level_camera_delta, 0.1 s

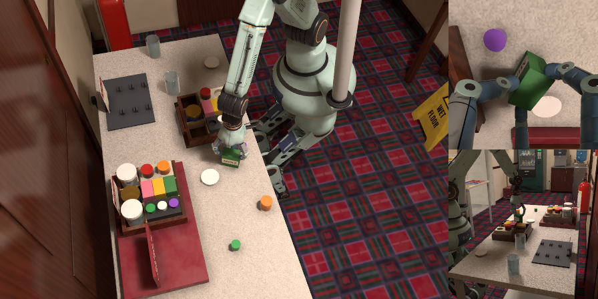R 23 1191 787, 0 100 0, -27 0 -96, 45, tips 0 -14 143, 35 16 146, -35 17 146. Base. Camera 1260, 0 83 55, 100 0 0

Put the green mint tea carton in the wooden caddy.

R500494500500500500485t500503499i486496497m514496497 B500500500
